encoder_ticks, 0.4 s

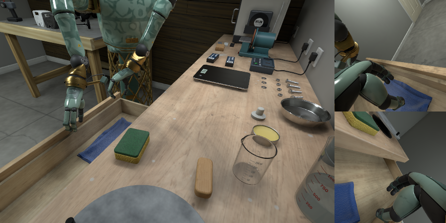R joints 105 15 8 85 -145 -31 142, 508 -265 875, 9 -12 -99, 94 -32 13, 42, tips 13 12 104, 18 67 105, 4 67 105. L joints 104 -15 31 91 -31 15 -23, 350 -109 877, 3 -10 -99, -32 94 -10, 41, tips 13 -12 105, 17 -66 105, 4 -66 105. Torso joints 753. Camera 1024 -159 1245, -76 31 -57, 35 94 4
3244,2216,2144,3012,403,1698,3661,42,13,12,104,18,67,105,4,67,105,3230,1873,2397,3084,1692,2221,1787,41,13,-12,105,17,-66,105,4,-66,105,753

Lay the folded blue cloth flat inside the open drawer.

3245,2215,2144,3013,404,1697,3661,43,12,12,105,18,66,105,4,68,105,3223,1875,2397,3076,1688,2218,1786,42,13,-12,105,17,-66,105,3,-66,105,753
